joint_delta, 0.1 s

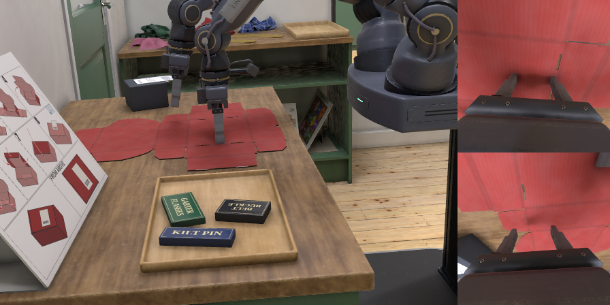R joints -17 63 0 63 -28 52 32, 635 -43 67, 19 0 -98, 0 100 0, 70. L joints -14 55 -10 86 -18 43 22, 530 127 15, 0 0 -100, 0 100 0, 70. Torso joints 489. Base. Camera 541 1457 407, -2 -95 -31, -100 4 -6

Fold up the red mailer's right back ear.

R513504499498500495489500 L504511500498499491500500 T499 B500500500
